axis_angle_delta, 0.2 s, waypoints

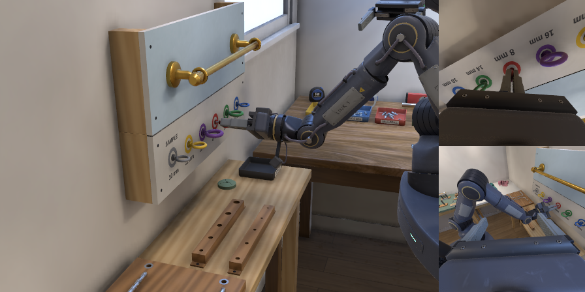R 222 -210 458, 53 77 -35, 82 -58 -2, 110. L 616 -134 230, 96 -28 0, 24 82 51, 4. Camera 519 1079 638, 9 -93 -36, -100 -9 -3

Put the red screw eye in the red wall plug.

right position: 0.0 0.0 0.0; rotation: -0.82 -0.57 -0.09 0.1
left position: 0.1 -0.1 0.0; rotation: 0.96 -0.28 0.00 28.5; gripper: 0.0
